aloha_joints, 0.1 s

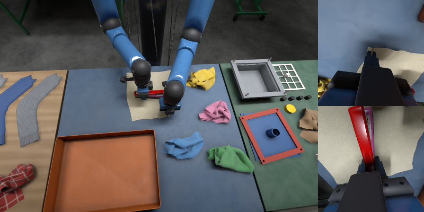R joints -30 1 102 0 -103 -65, 391 -34 21, 0 0 -100, 100 9 0, 25. L joints -17 10 90 0 -100 21, 478 92 14, 0 0 -100, 8 -100 0, 2. Torso joints 706. Base. Camera 738 10 704, -39 5 -92, 0 100 6
[-0.300, 0.169, 1.576, 0.001, -1.744, 0.375, 0.02, -0.528, 0.014, 1.787, 0.002, -1.801, -1.132, 0.27, 0.706, 0.000, 0.000, 0.000]

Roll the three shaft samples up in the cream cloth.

[-0.300, 0.169, 1.573, 0.001, -1.741, 0.375, 0.00, -0.530, 0.009, 1.792, 0.002, -1.801, -1.191, 0.00, 0.706, 0.000, 0.000, 0.000]
